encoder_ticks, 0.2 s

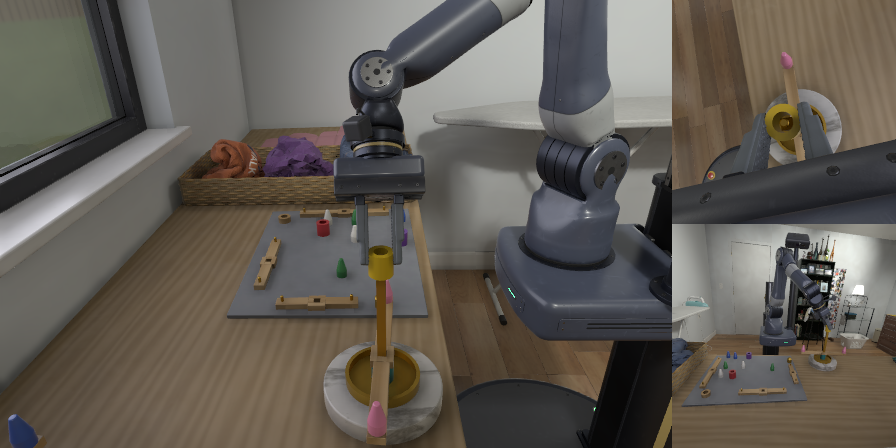R joints -23 21 98 41 54 91, 411 281 236, 0 57 -82, 100 1 0, 29. Torso joints 479. Camera 422 775 524, 8 -89 -44, -100 -6 -5
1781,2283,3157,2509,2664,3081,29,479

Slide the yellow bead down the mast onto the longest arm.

1782,2317,3183,2540,2619,3030,20,479
